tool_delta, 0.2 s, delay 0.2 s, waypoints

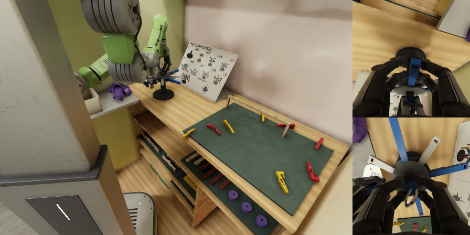R -82 392 1000, 0 100 0, 83 0 56, 0, tips 19 -10 146, 18 6 145, -18 8 145, -18 -5 145. L -147 439 922, 27 90 34, -79 0 62, 14, tips 18 15 147, 18 -15 146, -18 -15 147, -18 16 147. Base. Camera 558, 0 60 80, 100 0 0

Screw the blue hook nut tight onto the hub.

R499500500500500501532t499486501i500520503m500516502r500478503 L501499500500501500499t500500500i500500500m500500500r500493498 B500500500
